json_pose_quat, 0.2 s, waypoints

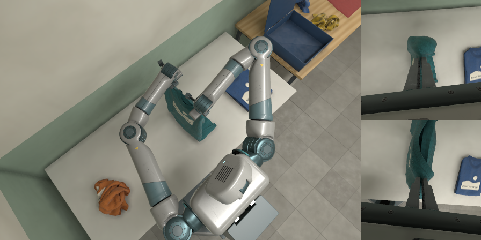R 423 -235 1251, 18 -16 -97, 1 -99 17, 7. L 649 -234 1251, 17 -17 -97, 1 -99 17, 6. Base. Camera 135 161 2425, 26 -23 -94, -68 -74 -1
{"right": {"position": [0.423, -0.235, 1.251], "rotation": [0.084, 0.992, 0.011, 0.089], "gripper": 0.007}, "left": {"position": [0.649, -0.234, 1.251], "rotation": [0.085, 0.993, 0.010, 0.086], "gripper": 0.006}, "base": [0.000, 0.000, 0.000]}

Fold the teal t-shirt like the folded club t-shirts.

{"right": {"position": [0.423, -0.234, 1.251], "rotation": [0.086, 0.992, 0.005, 0.088]}, "left": {"position": [0.649, -0.233, 1.251], "rotation": [0.086, 0.992, 0.005, 0.090], "gripper": 0.007}}
